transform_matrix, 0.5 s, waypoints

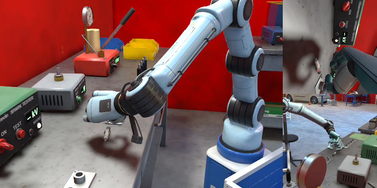R 334 619 49, 66 -48 -58, 59 81 0, 14, tips 20 33 128, 21 78 130, 8 52 88, -12 48 79, -25 47 71. Camera -372 990 434, 76 -54 -35, -58 -81 0
matrix: -0.465 0.590 0.660 0.334 0.339 0.807 -0.483 0.619 -0.818 -0.001 -0.576 0.049; gripper: 0.014; thumb: 0.020 0.033 0.128; index: 0.021 0.078 0.130; middle: 0.008 0.052 0.088; ring: -0.012 0.048 0.079; little: -0.025 0.047 0.071

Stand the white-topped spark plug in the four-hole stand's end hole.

matrix: -0.466 0.590 0.659 0.334 0.339 0.807 -0.483 0.619 -0.818 -0.002 -0.576 0.004; thumb: 0.021 0.033 0.129; index: 0.021 0.078 0.129
